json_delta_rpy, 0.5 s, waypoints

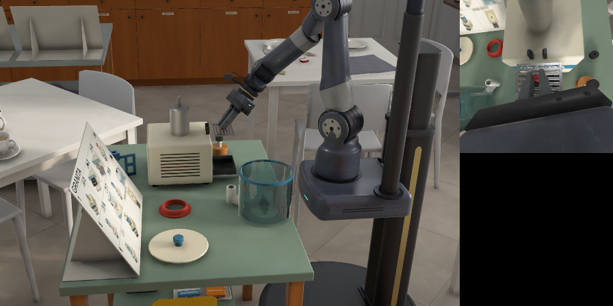R 410 -168 176, 62 16 -77, 25 -97 0, 12. Base. Camera 622 1689 951, -11 -90 -43, -99 12 1

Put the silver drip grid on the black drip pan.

{"arm": {"position": {"x": -4.9, "y": 1.0, "z": -104.3}, "rotation": {"roll": -0.1, "pitch": 0.1, "yaw": -0.1}, "grip": 0.00}, "base": {"forward": 0.2, "left": -0.4, "turn_left": 0.0}}
